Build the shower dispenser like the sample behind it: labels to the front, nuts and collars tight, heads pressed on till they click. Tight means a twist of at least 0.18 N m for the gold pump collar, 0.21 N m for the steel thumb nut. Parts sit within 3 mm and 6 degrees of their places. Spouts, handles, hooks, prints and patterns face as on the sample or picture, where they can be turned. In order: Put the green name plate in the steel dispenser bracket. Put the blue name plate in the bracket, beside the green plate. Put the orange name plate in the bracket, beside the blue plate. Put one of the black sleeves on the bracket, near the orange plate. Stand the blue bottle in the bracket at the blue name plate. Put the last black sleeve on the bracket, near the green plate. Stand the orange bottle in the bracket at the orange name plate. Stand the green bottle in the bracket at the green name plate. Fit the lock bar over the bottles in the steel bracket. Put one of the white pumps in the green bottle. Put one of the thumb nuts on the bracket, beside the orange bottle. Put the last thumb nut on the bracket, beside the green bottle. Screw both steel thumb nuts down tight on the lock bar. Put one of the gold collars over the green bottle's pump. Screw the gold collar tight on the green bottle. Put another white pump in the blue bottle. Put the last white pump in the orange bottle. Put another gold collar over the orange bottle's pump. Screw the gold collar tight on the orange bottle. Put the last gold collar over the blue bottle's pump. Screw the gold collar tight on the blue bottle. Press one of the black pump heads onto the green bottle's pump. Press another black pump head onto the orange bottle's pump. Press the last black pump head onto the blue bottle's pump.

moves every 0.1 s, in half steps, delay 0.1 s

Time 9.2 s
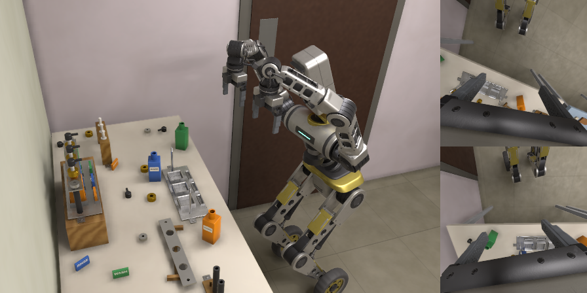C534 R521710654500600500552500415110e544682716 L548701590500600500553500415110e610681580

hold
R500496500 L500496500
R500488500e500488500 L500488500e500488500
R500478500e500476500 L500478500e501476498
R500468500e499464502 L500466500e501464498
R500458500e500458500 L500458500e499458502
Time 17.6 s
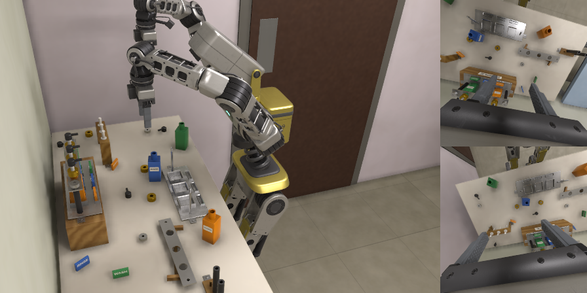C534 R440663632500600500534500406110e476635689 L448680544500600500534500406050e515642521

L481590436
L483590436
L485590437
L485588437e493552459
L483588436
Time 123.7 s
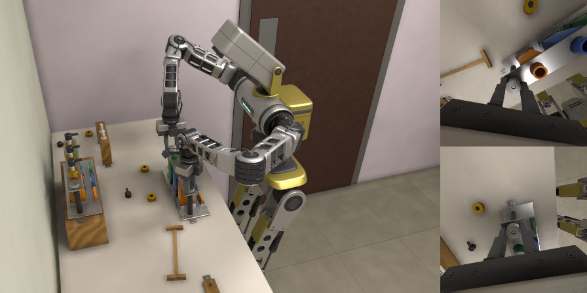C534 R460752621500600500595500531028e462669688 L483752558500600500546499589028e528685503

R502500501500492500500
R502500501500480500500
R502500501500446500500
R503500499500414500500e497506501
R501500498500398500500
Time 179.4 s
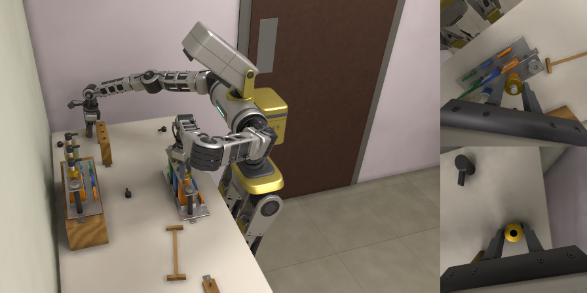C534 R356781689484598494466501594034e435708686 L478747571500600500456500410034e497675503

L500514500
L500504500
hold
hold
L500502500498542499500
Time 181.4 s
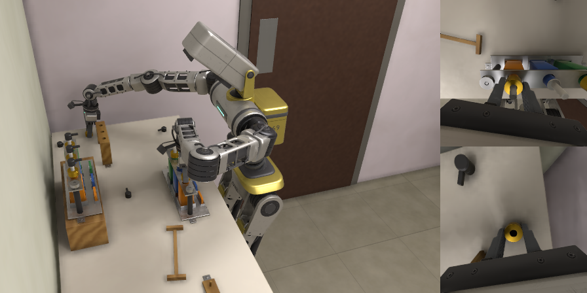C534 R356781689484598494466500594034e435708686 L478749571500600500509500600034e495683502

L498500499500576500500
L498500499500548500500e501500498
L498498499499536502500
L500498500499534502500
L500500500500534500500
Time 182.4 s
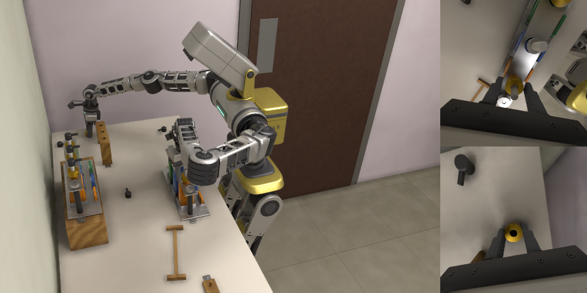C534 R356781689484598494466501594034e435708686 L478749571500600500588500547045e495684501

L502500501500448500500
L502500501500410500500
L500500500500392500500e501490503
L498500499500390500500
L499500502500390500500
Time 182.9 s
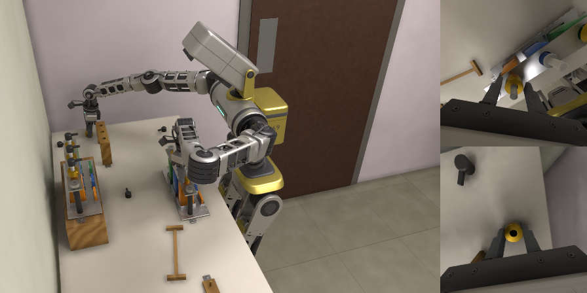C534 R356781689484598494466500594034e435708686 L478749570500600500532500595045e495683501

L499500502500388500500e498492506
L500500500500388500500
L500500500500390500500
L500500500500390500500e501488503
L498500499500388500500
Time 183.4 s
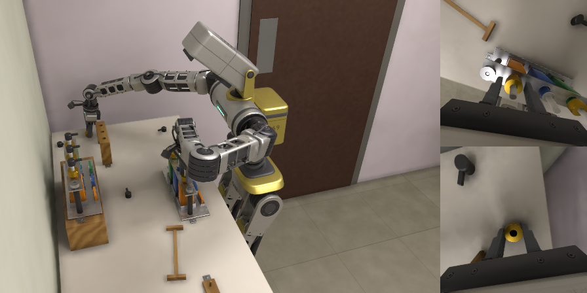C534 R356781689484598494466500594034e435708686 L478749571500600500435500576045e496681502

L500500500500388500500
L500500500500390500500e501486504
L500500500500390500500
L499500502501388498500
L499500502501388498500
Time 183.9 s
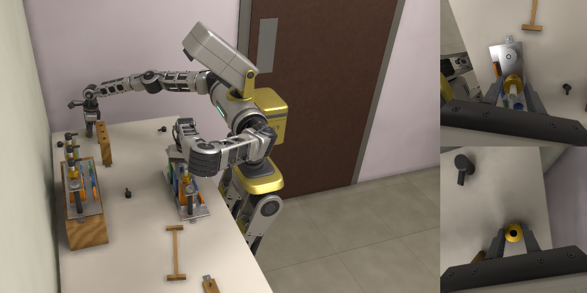C534 R356781689484598494466500594034e435708686 L478749571500600500401500484045e496678502

L500500500500390500500e501488504
L500500500500390500500
L500500500500390500500
L498500499500390500500e501488504
L500500500500390500500
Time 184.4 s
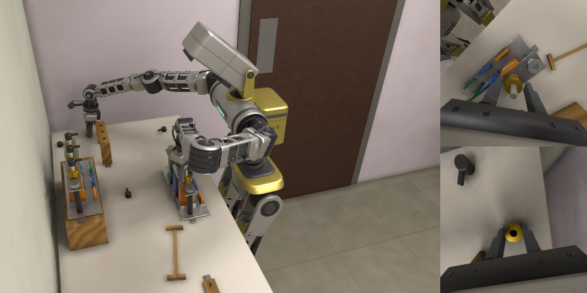C534 R356781689484598494466500594034e435708686 L478749571500600500462500407045e496675503

L500500500500388500500
L500500500500388500500e502484505
L499500502500388500500
L499500502500398500478
L498500499500444500500
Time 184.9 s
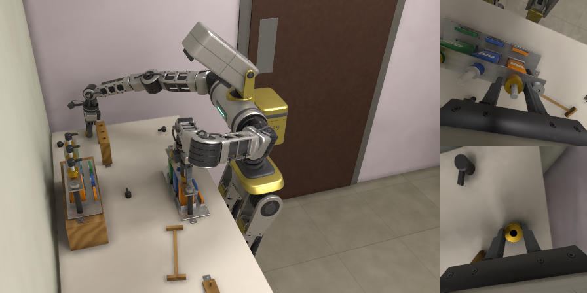C534 R356781689484598494466500594034e435708686 L478749571500600500558499419034e496672504

L498500499500498500500
L500500500500552500500
L500500500500590500500
L500500500500608500500e499510496
L500500500500610500500
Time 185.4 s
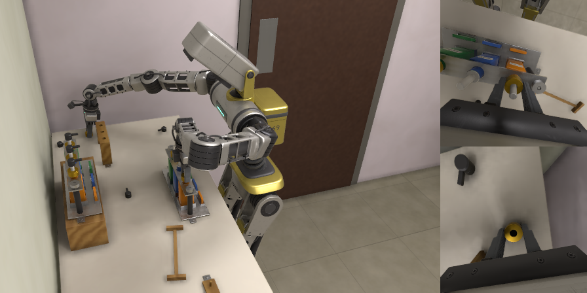C534 R356781689484598494466500594034e435708686 L478749571500600500513500401034e496674504

L500500500500610500500
L500500500500612500500e499508497
L498502499500612500500
L498502499498610499500
L498500499497610501500e498506499
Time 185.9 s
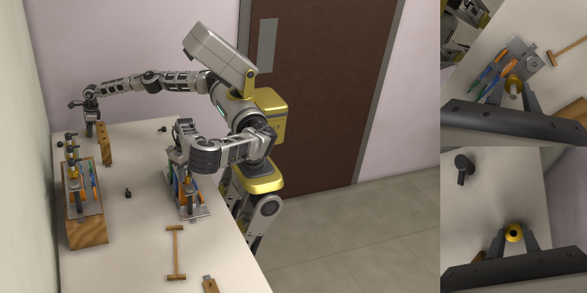C534 R356781689484598494466500594034e435708686 L478749571501600500422501437034e496677503

L500500500499612502500
L500500500499612502500
L498500499500612500500e498508499
L498500499500610500500
L498500499499610502500
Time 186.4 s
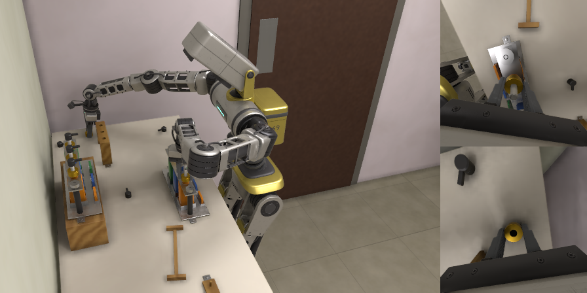C534 R356781689484598494466500594034e435708686 L478749571501600500406501534034e496680502

L498502499499612502500e498506499
L498500499499612502500
L498502499499610502500
L500502500499610502500
L500502500500612500500e500504500
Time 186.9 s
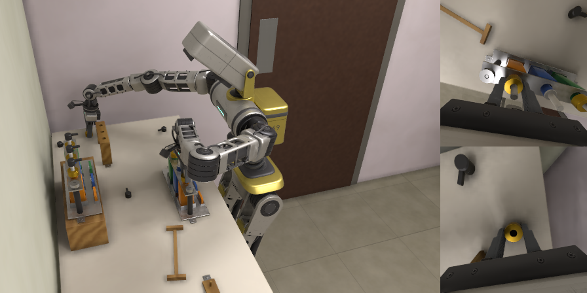C534 R356781689484598494466500594034e435708686 L478749571500600500480500598034e495682502

L498500499500612500500
L498500499500610500500
L498502499500610500500
L500502500500612500500e498504499
L500502500499604502500
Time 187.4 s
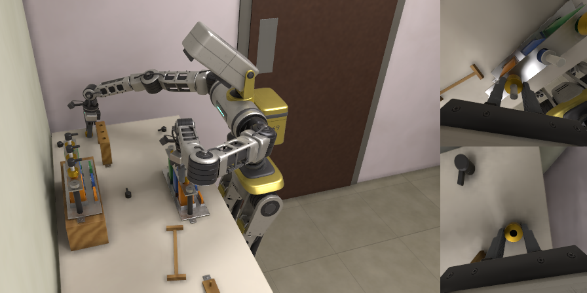C534 R356781689484598494466500594034e435708686 L478749571500600500574499567034e495684501

L500500500499566502500
L498500499
L498500499500504500500
hold
hold
L498500499498492499511
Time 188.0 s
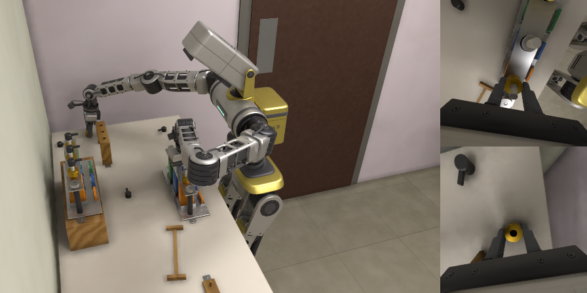C534 R356781689484598494466500594034e435708685 L478749571500600500590500543034e495685501

L498502499498478499500
L499502502500444500500
L501500503499410502500e499492502
L500500500500392500500
L500500500500388500500e502488501
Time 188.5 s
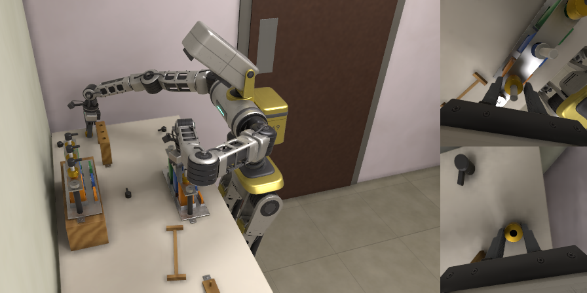C534 R356781689484598494466500594034e435708686 L478749571500600500559500581045e495684501

L500500500500388500500
L500500500500390500500
L500500500500390500500e502490501
L500500500500390500500
L499500502500390500500
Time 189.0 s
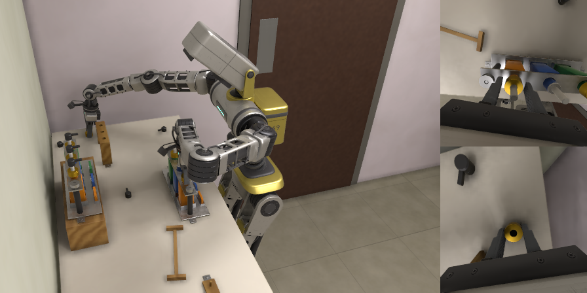C534 R356781689484598494466500594034e435708686 L478749570500600500461500592045e495681502

L497500501500388500500
L498500499500388500500e501488503
L500500500500390500500
L500500500500390500500
L500500500500388500500
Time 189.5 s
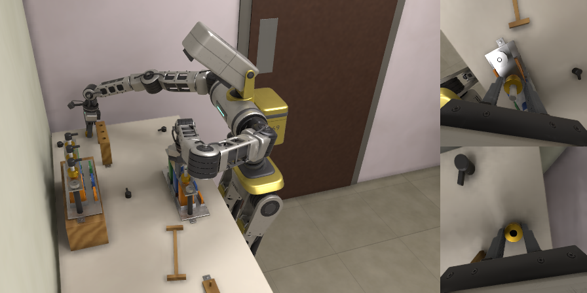C534 R356781689484598494466500594034e435708686 L478749571500600500401500515045e495680502

L500500500500388500500e501488503
L499500502500390500500
L499500502500390500500
L500500500500390500500e501486503
L500500500500388500500
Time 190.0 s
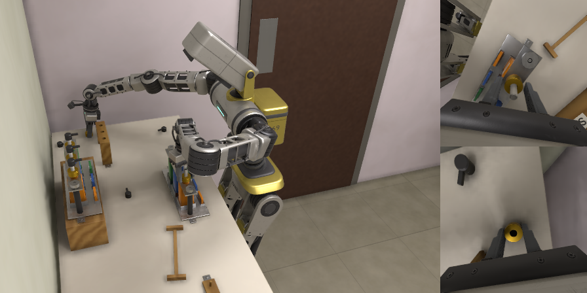C534 R356781689484598494466500594034e435708686 L478749571500600500436500423045e495677503

L500500500502388501500
L498502499502390501500
L498500499500390500500e501488503
L500500500500388500500
L500500500500398500478
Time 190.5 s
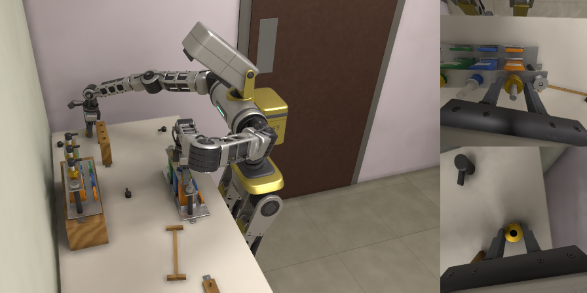C534 R356781689484598494466501594034e435708686 L478749571500600500533500406045e496674504

L500500500500442500500
L499500502500496500500
L500500500500552500500e500500500
L500500500500592500500
L498500499500608500500
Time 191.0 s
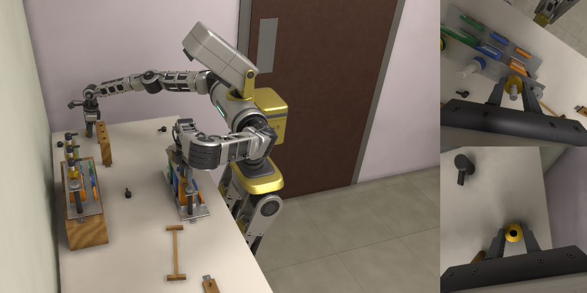C534 R356781689484598494466500594034e435708686 L478749571500600500542500409033e496674504

L498500499500610500500e501508498
L498500499500610500500
L500500500500612500500
L500500500498612499500
L500500500497612501500e496506501
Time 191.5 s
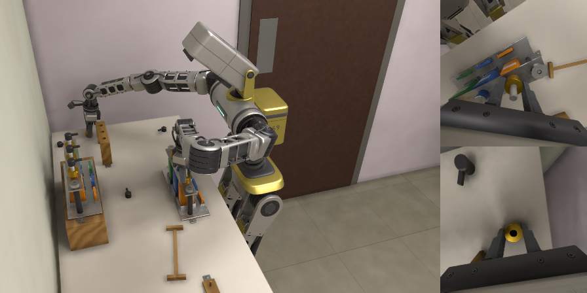C534 R356781689484598494466500594034e435708686 L478750571500600501445501417033e496678502

L500500500500612500500
L498502499500610500500
L498502499498610499500e498504499
L498500499499612502500
L498500499499612502500
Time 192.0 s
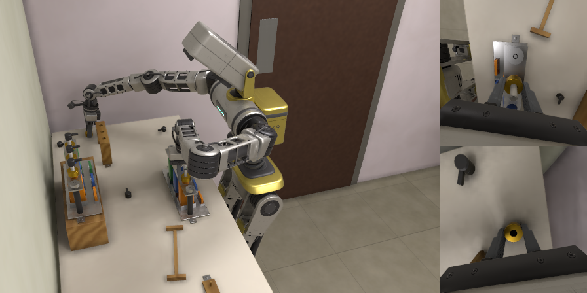C534 R356781689484598494466500594034e435708686 L478750571501600500400501504033e496680502

L498500499499610502500
L498500499499610502500e499500502
L498500499499612502500
L498500499499612502500
L498500499499610502500
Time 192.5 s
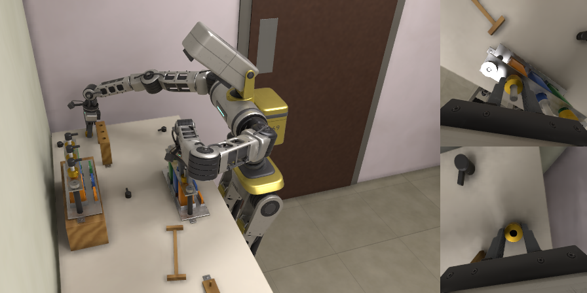C534 R356781689484598494466500594034e435708686 L478750571501600500452500588033e495682502

L498500499499610502500e497506503
L500500500499612502500
L500500500500612500500
L500500500500612500500e500504500
L498500499500612500500
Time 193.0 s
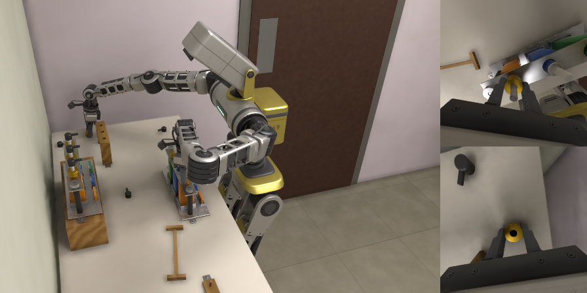C534 R356781689484598494466500594034e435708686 L478750571501600500549500587033e495684501

L500500500500608500500
L500500500500568500500
L500500500499528502500
hold
hold
